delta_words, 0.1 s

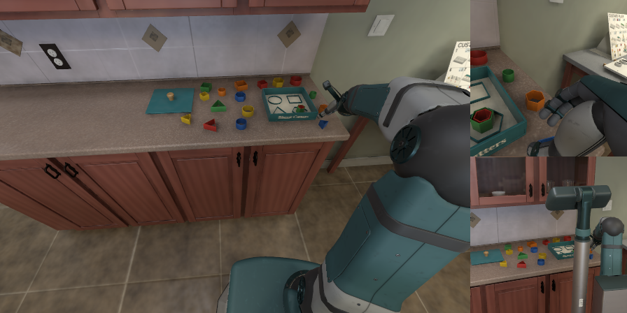R 345 446 598, -31 85 43, 81 -1 59, 34, tips 15 22 125, 24 71 125, 6 71 125. Base. Head 6 50. Camera 1426, 0 76 65, 100 0 0

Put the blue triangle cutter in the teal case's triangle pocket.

R right 8 down 2 near 11 tipaway 4 cw 4 tipleft 3 close 1t500500500i500500500m500500500
